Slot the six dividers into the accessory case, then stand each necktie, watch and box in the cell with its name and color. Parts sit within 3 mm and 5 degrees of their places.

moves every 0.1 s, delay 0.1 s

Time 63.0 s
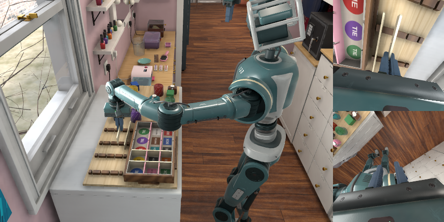C535 R580610606500600499547500588030e642591626 L448696498500600500400500499003e503643446

L513488494499482500500
L516493493500481500500
L517495492501481500500
L517497492500481499500
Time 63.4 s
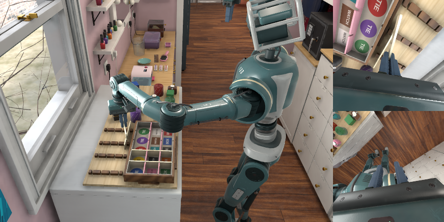C535 R579610606500600499547500588030e642591626 L454692495500600499404500473003e505641441

L517498493500481499500e508496485
L518499493500481500500
L518499492500482500500
L518500492500481499500
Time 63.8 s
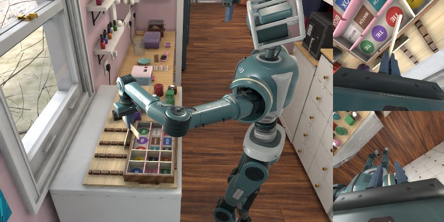C535 R579610606500600499547500588030e642590626 L462691491500600500415500447003e509640434

L517500493500481499500
L518500493500481500500
R500500500 L518500492500481500500
L517500492500482499500
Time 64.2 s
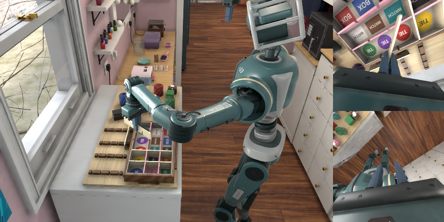C535 R579610606500600499547500588030e642590626 L469691488500600500433500425003e513641427

L517500492500482499500
L518501493500481500500
L518502492500481500500
L517503492500481500500
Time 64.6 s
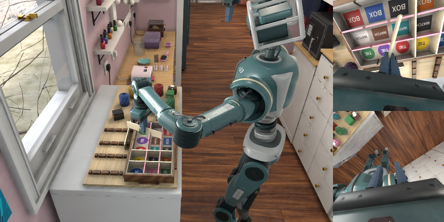C535 R579610606500600499547500588030e642590626 L477691485500600500457500410003e517642422

L517504493500481499500
L516506494500482499500
L514508494500483500500
L509508496500486500500
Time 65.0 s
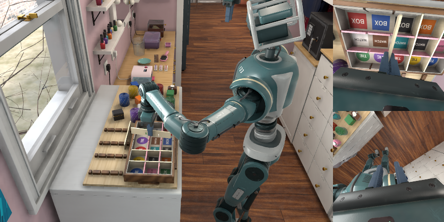C535 R579610606500600499547500588030e642590626 L484693482500600500483500401003e521643417

L504507498500491499500
L501504499500496499500
L500502500
hold
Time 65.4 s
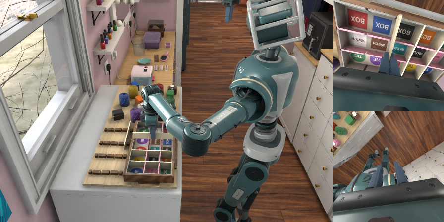C535 R579610606500600499547500588030e642590626 L486696481501600501495501400003e523644415

hold
L500502500499500501500
L500504500498499501500
L500505499
L500505499
